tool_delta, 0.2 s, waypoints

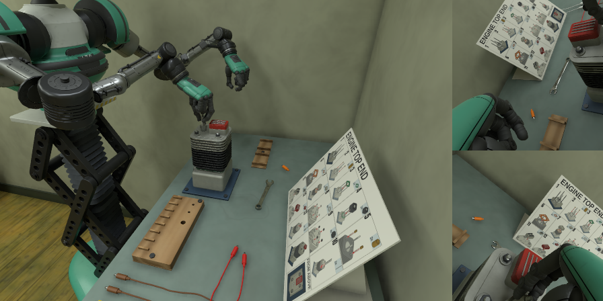R -82 328 799, 1 100 0, 96 -1 -29, 2, tips 14 37 124, 24 53 125, 5 55 125, -10 43 56, -22 42 51. L 31 305 1020, 0 100 2, -56 -2 83, 10, tips 18 -29 106, 18 -64 108, 7 -44 74, -10 -40 66, -21 -39 59. Base. Camera 582, -1 49 87, 100 1 0

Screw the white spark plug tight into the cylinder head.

R499500499500500500501t500499500i500501500m500501500r499500500l500500500 L500500500500500500501t500501500i500500500m500500500r500500500l500500500 B500500500
